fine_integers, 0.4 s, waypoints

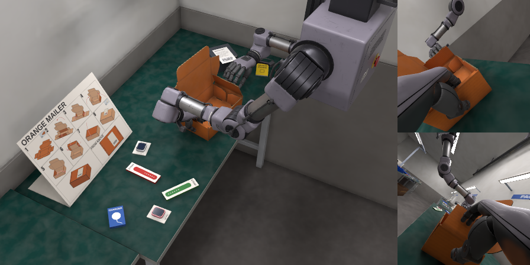R 450 -191 879, 5 69 -72, 5 72 69, 61, tips 15 8 124, 24 84 125, 5 85 125, -14 86 122, -36 85 109. L 480 74 815, -4 -20 -98, 21 96 -21, 3, tips 16 -40 123, 22 -59 124, 5 -57 124, -12 -56 122, -30 -55 109. Base. Camera -282 1145 2112, 40 -58 -71, -82 -57 0
44989,-19097,87887,1068,28843,11629,6134,1505,850,12423,2389,8428,12536,500,8539,12530,-1424,8561,12176,-3612,8540,10923,47965,7396,81504,-3315,-30916,3262,349,1579,-3988,12301,2156,-5936,12433,500,-5737,12432,-1156,-5594,12154,-2974,-5498,10885,0,0,0

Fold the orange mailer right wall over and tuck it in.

45135,-15445,87025,1067,29135,10902,6258,1512,891,12421,2389,8628,12536,500,8558,12533,-1431,8542,12175,-3583,8577,10898,47693,7412,80921,-3259,-30881,3242,0,1784,-6225,11300,2064,-4342,11798,500,-4891,12057,-1158,-5325,12056,-2789,-5277,10832,6,-6,-1
